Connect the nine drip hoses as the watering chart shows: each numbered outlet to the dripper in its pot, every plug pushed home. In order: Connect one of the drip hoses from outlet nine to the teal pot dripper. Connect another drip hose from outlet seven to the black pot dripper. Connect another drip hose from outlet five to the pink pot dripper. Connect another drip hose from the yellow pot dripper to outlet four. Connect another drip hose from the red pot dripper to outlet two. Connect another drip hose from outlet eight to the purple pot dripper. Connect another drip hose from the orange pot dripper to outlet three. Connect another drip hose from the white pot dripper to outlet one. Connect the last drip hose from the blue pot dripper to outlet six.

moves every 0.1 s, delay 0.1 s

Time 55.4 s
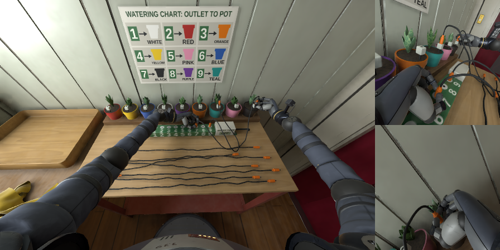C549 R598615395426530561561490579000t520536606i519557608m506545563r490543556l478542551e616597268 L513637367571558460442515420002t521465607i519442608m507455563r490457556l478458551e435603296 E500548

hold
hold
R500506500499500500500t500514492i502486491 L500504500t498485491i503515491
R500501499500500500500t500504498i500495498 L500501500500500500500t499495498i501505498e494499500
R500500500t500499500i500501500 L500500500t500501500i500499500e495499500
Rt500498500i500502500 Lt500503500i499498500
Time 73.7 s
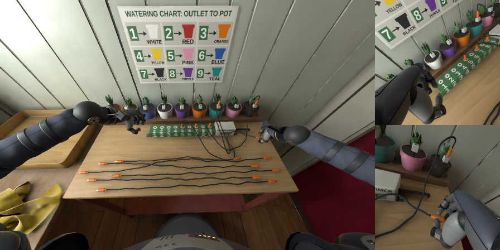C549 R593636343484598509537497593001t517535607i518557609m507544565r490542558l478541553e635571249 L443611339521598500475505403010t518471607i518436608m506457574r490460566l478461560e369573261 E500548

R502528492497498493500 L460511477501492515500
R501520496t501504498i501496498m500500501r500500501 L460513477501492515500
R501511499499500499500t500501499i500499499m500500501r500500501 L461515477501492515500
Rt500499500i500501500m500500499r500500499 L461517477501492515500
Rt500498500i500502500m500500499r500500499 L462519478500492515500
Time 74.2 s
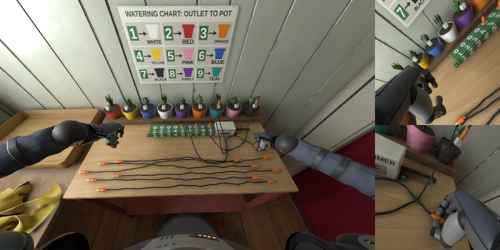C549 R594648340492600504534498594001t518534607i518557609m507544566r490542559l478541553e633577250 L420618325492600504490503401010t518471607i518436608m506457574r490460566l478461560e363563245 E500548

Rt500497500i500503500 L463520478500493514500
Rt499496500i499504500 L465522480500493513500
R499498500t499494500i499507499m500500504r500500502l500500502 L469524482499493512500
R499493500499499498500t499496500i499505499m500500506l500500503 L478524487499495509500
R499487500499498495500t501500499i500502499m500500506r500497504l500499503 L487522493500498506500
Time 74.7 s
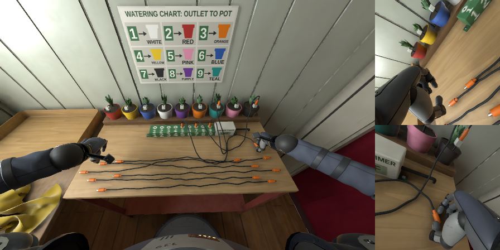C549 R594647340493600504534499594011t517528607i517564608m507544567r490542559l478541554e633577250 L400630314467595501503502400010t518471607i518436608m506457574r490460566l478461560e361557236 E500548

R498486501498496492500t501502500m500500505r500497504l500500503 L495513497
R496488501496494488500l500500502 L499504499
R495490501495494486500t500501500m500500502r500500502l500500502
R496492501496493485500r500500502e494504515
R496494501496493485500m500500501
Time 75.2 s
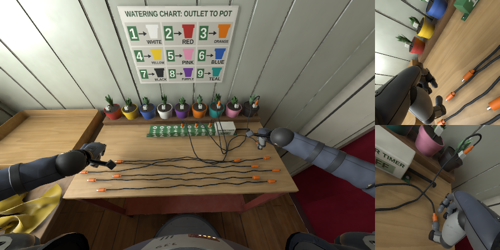C549 R593640340513599498524498597010t518529607i518565608m507544573r490539564l478540558e631578254 L398634313464593501503502400010t518471607i518436608m506457574r490460566l478461560e361558236 E500548

R496495500497494486500r500501501
R496497500498495488500r500501501l501499502
R497498501498496491500r500501501l501499501
R499499500499498495500
R500500500500499498500
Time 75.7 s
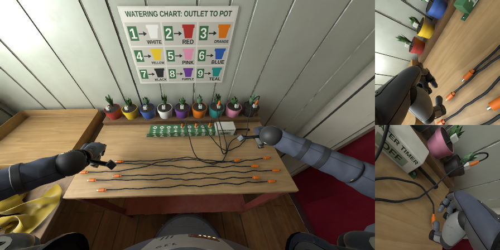C549 R592638341535594497514499599010t518529606i518565608m507544574r490540566l479539559e628581260 L398635313464593501503502400010t518471607i518436608m506457574r490460566l478461560e361558236 E500548

hold
hold
hold
hold
hold
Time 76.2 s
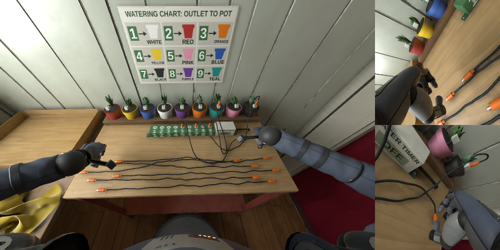C549 R592638340536593497513498599010t518529606i518565608m507544574r490540566l479539559e628581260 L398634313464593501503502400010t518471607i518436608m506457574r490460566l478461560e361558236 E500548

hold
hold
hold
hold
hold
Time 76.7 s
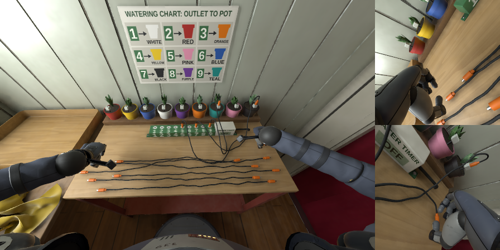C549 R592638340536593497513498599010t518529606i518565608m507544574r490540566l479539559e628581260 L398634313464593501503502400010t518471607i518436608m506457574r490460566l478461560e361558236 E500548

hold
hold
hold
hold
hold
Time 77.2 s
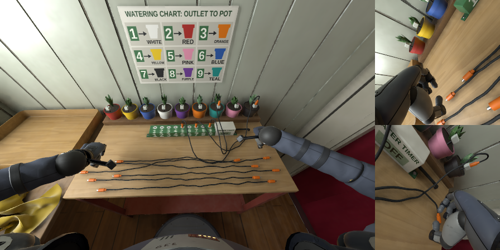C549 R592638340536593497513498599010t518529606i518565608m507544574r490540566l479539559e628581260 L398634313464593501503502400010t518471607i518436608m506457574r490460566l478461560e361558236 E500548

hold
hold
hold
hold
hold
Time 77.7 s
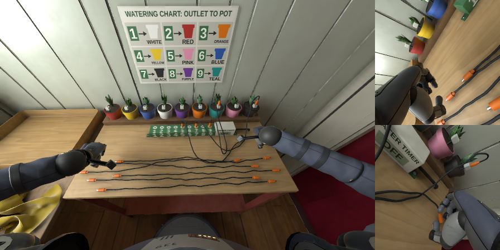C549 R592638340536593497513498599010t518529606i518565608m507544574r490540566l479539559e628581260 L398634313464593501503502400010t518471607i518436608m506457574r490460566l478461560e361558236 E500548

hold
hold
hold
hold
hold
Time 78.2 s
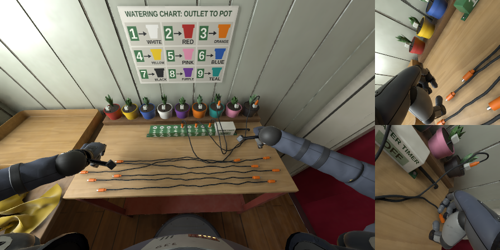C549 R592638340536593497513498599010t518529606i518565608m507544574r490540566l479539559e628581260 L398634313464593501503502400010t518471607i518436608m506457574r490460566l478461560e361558236 E500548

hold
hold
hold
R501500501500501500500
R509502504500506498500
R518504508499512497500
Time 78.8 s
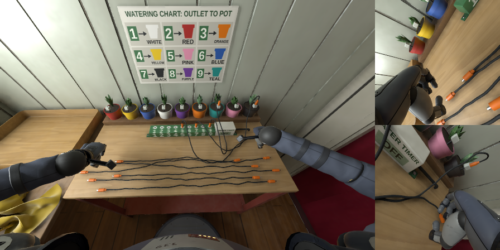C549 R592638341536593497514498599010t518529606i518565608m507544574r490540566l479539559e628581260 L398634313464593501503502400010t518471607i518436608m506457574r490460566l478461560e361558236 E500548

R523506511498515496500
R524508511498516495500
R523510511499516495500
R521511510499515495500
R516513507499511496500
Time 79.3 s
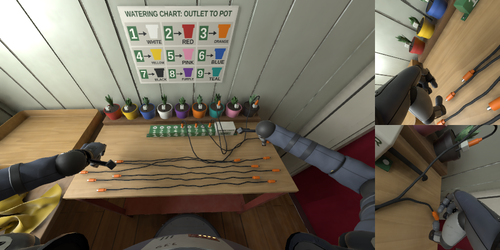C549 R604642346540590484540499592010t518529606i518565608m507544574r490540566l479539559e623586267 L398634313464593501503502400010t518471607i518436608m506457574r490460566l478461560e361558236 E500548

R511514504499507498500
R505513502499504499500
R501510501
R500505500
hold
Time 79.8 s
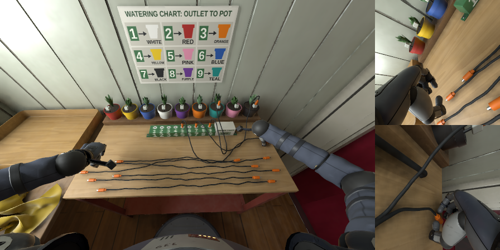C549 R609649348541588477552499586009t517529606i518565607m507544574r490540566l479539559e619590270 L398634313464593501503502400010t518471607i518436608m506457574r490460566l478461560e361558236 E500548

hold
Rt500504501i500496501
hold
Rt500504500i500495500
Ri501495500
Ri501495500
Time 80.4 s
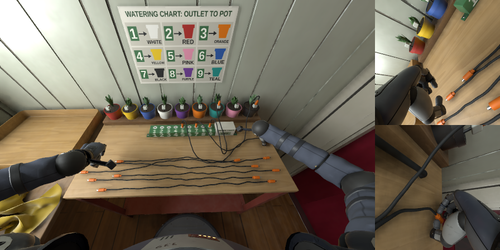C549 R610648348541588477552498586005t517533607i518562608m507544574r490540566l479539559e619590270 L398635313464593501503502400010t518471607i518436608m506457574r490460566l478461560e361558236 E500548

Rt500502500i500495500
Rt501501499i501498499m500500499
Rt501505497i501495497m500500497r500500497l500500498
Rt502509495i502491495
R499497499501500501500m500500497r500500497l501500497
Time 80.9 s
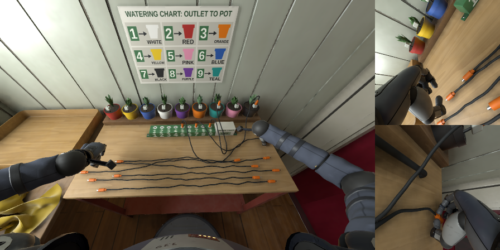C549 R610649348541588477552498586002t518534606i519559607m507544573r490540565l479539559e619590270 L398635313464593501503502400010t518471607i518436608m506457574r490460566l478461560e361558236 E500548

R498491498501499502500t501509496i502490496m500500497r500500497
R498487498502499504500t500508497i501491496m500500497l501501498e508490495
R497487498504500506500t500505498i500495497m500500497r500500497l500500498
R497490498504500507500t500504499i500496498m500500497l500500498
R497493498503500506500t500504498m500500497r500501497l500500498
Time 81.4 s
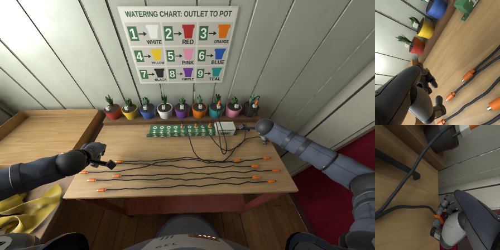C549 R608644347536591481551498586001t518535606i518558608m507544568r490540561l479540555e622587268 L398635313464593501503502400010t518471607i518436608m506457574r490460566l478461560e361558236 E500548

R498496499502500504500m500500497l500501498
Rm500500497r500501498l500501498
hold
Rm500501499r500501499l500501499
R500498499
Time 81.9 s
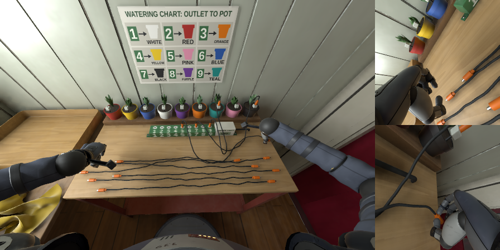C549 R607643347530594484551499586001t518535606i519558608m507544563r490541557l478541552e624585266 L398635313464593501503502400010t518471607i518436608m506457574r490460566l478461560e361558236 E500548

R497490497502501504500
R494480495505501508500i501495497r499501499
R490473494507501511500
R487470495508502514500
R485469497509502515500
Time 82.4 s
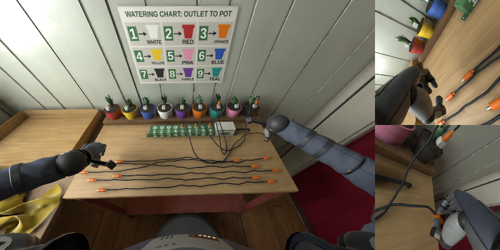C549 R603633345517598491553499585001t518535606i519558608m507545563r490542556l478542551e627582262 L398635313464593501503502400010t518471607i518436608m506457574r490460566l478461560e361558236 E500548

R483469498509501515500
R482470499509501515500
R481471500509502515500
R481473502509502515500
R481476506509502515500
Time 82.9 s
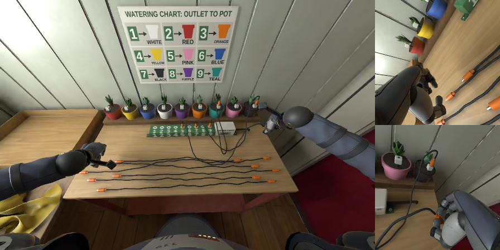C549 R592616345488599509556500583002t518535606i519558608m507545563r490542556l478542551e632575255 L398635313464593501503502400010t518471607i518436608m506457574r490460566l478461560e361558236 E500548

R483479510509502515500e503494497
R485483514510502515500
R487486519510502515500
R489489523510502515500
R492492527510502514500
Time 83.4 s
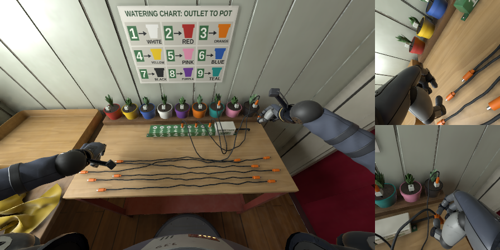C549 R582606354461588527559501581002t518535606i519558608m507545563r490542556l478542551e633573254 L398634313464593501503502400010t518471607i518436608m506457574r490460566l478461560e361558236 E500548

R493495530510502514500
R494499533511502514500t500505498i501494497
R495501536511503514500t500506497i501493496
R495503537511503514500t500508497i501492495
R494505537511503513500t501509496i502491494
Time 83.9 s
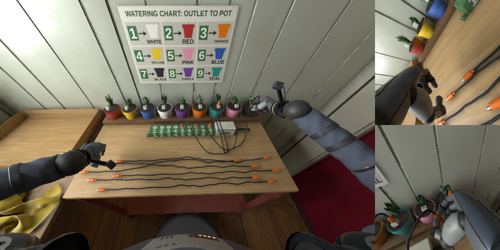C549 R578603373441568544562503578001t518535606i518558608m507545563r490542556l478542551e628582260 L398634313464593501503502400010t518471607i518436608m506457574r490460566l478461560e361558236 E500548

R492507534510503512500t501510496i502490494
R490508530508504511500e480521516
R490509525507504508500i502489494
R489510521506504506500t501510495
R490509515504503504500
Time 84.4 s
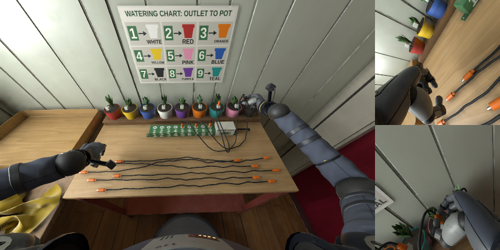C549 R572607390433547557566503575001t518535606i518558608m507545563r490542556l478542551e617594268 L398634313464593501503502400010t518471607i518436608m506457574r490460566l478461560e361558236 E500548

R492507509503502503500
R497504504t501509496i502490495r500501499l500500499
R499501501t501506498i501493497
R500500500500501500500t500505498i500494497
R500500500i500494497
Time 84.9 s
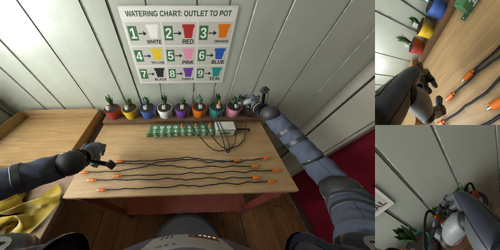C549 R570609394432542560568503574001t517535606i519558609m507545563r490543555l478542551e611600271 L398634313464593501503502400010t518471607i518436608m506457574r490460566l478461560e361558236 E500548

hold
Rt501505498
R500500500
R500502501499500500500
R500504501498500500500
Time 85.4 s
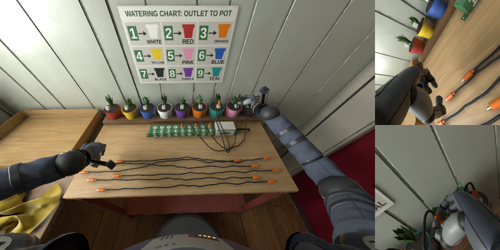C549 R570609394433542561568503573001t517535606i518558609m507545563r490543555l478542550e611600271 L398634313464593501503502400010t518471607i518436608m506457574r490460566l478461560e361558236 E500548

R500505501
R501504500499500501500
R501504499
R501504499
R500504500501500498500t500506497
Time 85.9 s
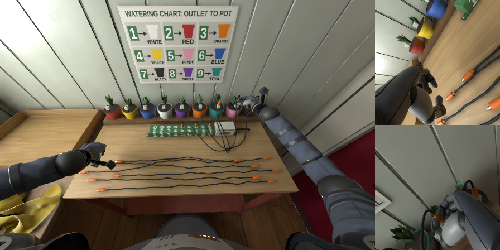C549 R570611394432543560568505573001t518535606i518558609m507545563r490543555l478542550e611600271 L398634313464593501503502400010t518471607i518436608m506457574r490460566l478461560e361558236 E500548

R500504500502500497500t501507497i502492496 L500500500
R500504500t501508496i502491495
Rt501509496
R500503500500500500500t500511495i501490494
Ri502489493
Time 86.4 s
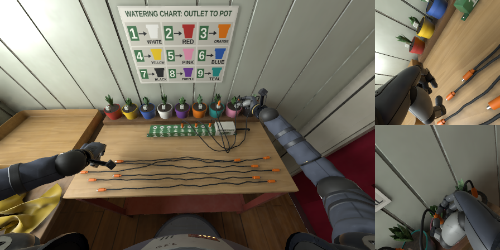C549 R570612394433543561568502573001t518535606i519557608m507545563r490543555l478542550e611601271 L398634313464593501503502400010t518471607i518436608m506457574r490460566l478461560e361558236 E500548

R500503500500500499500t501514493i503487492r500500501l501500501
R500504499503500498500t502520488i504481487
R501504499507500496500t502521487
R501506499506500496500i504481486
R501508500503500498500r500500499
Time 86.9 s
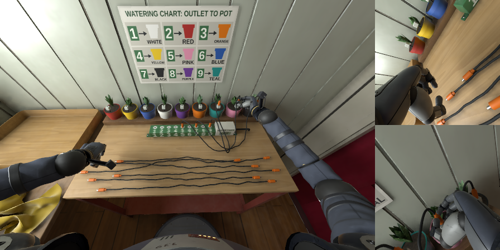C549 R570612394435542563568495573001t518535606i518557608m507545563r490543556l478542551e610603269 L398634313464593501503502400010t518471607i518436608m506457574r490460566l478461560e361558236 E500548

R501509500502500498500
R501510500501500498500
R501512501501500498500
R501513501501500498500
R501512500
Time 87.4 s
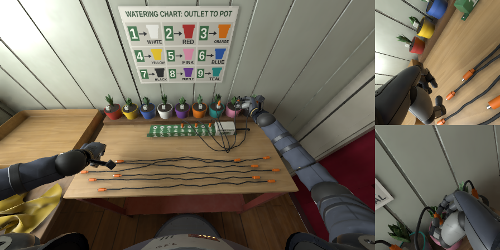C549 R570613394436541565567488573000t520535606i519557608m507545563r490543556l478542551e608606269 L398634313464593501503502400010t518471607i518436608m506457574r490460566l478461560e362558237 E500548

hold
hold
R500504500t500518489i503483489r500500501
R500501500500500500500t498509495i501492494m500499505r500498503l500500502
R500500500t497498500i499503499m500501507r500499505l501497505
